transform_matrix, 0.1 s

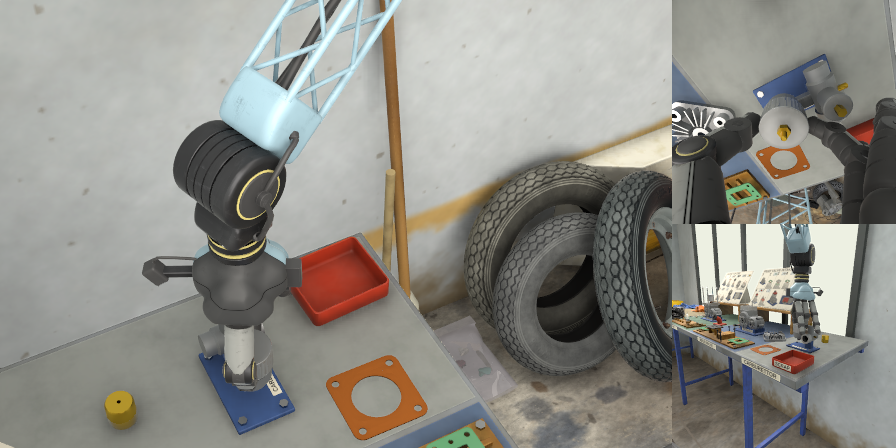R 770 -153 99, 0 0 -100, -23 -97 0, 48, tips 0 -37 175, 30 108 170, 0 34 178, -30 99 175. Camera 803 567 1045, -13 -68 -72, -98 19 -1
matrix: 0.972 -0.233 -0.001 0.770 -0.233 -0.972 0.000 -0.153 -0.001 0.000 -1.000 0.099; gripper: 0.048; thumb: 0.000 -0.037 0.175; index: 0.030 0.108 0.170; middle: 0.000 0.034 0.178; ring: -0.030 0.099 0.175

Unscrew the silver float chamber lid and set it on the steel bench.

matrix: 0.971 -0.240 0.003 0.771 -0.240 -0.971 0.004 -0.152 0.002 -0.004 -1.000 0.099; gripper: 0.047; thumb: 0.000 -0.038 0.176; index: 0.030 0.109 0.169; middle: 0.000 0.036 0.178
